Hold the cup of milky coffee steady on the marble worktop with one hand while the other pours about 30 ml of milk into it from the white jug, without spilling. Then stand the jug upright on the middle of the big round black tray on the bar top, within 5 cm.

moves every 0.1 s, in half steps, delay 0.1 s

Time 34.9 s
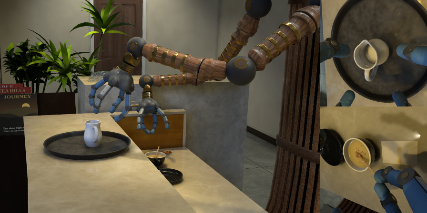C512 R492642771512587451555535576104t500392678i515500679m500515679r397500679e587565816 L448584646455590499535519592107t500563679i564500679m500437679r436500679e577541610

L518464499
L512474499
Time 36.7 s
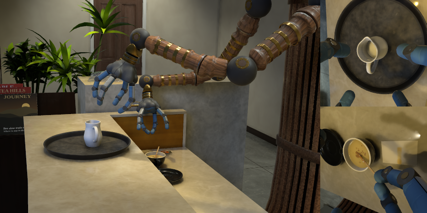C512 R492642771512587451555535576104t500392678i515500679m500515679r397500679e587565816 L451579646456590499536519592107t500563679i564500679m500437679r436500679e577540609

done
